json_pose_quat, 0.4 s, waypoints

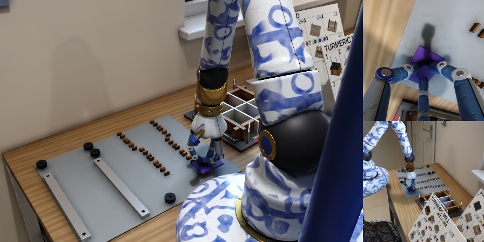R 347 -147 43, 0 1 -100, 97 -24 0, 20, tips 0 -18 147, 15 10 146, -16 10 146. Base. Camera -131 470 662, 57 -62 -54, -73 -68 1
{"arm": {"position": [0.347, -0.147, 0.043], "rotation": [0.003, -0.787, -0.617, -0.002], "gripper": 0.020, "thumb": [0.000, -0.018, 0.147], "index": [0.015, 0.010, 0.146], "middle": [-0.016, 0.010, 0.146]}, "base": [0.000, 0.000, 0.000]}

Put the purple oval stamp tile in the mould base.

{"arm": {"position": [0.350, -0.173, 0.110], "rotation": [0.006, -0.820, -0.572, 0.001], "gripper": 0.005, "thumb": [0.000, -0.010, 0.143], "index": [0.007, 0.003, 0.141], "middle": [-0.008, 0.004, 0.142]}, "base": [0.000, 0.001, 0.000]}
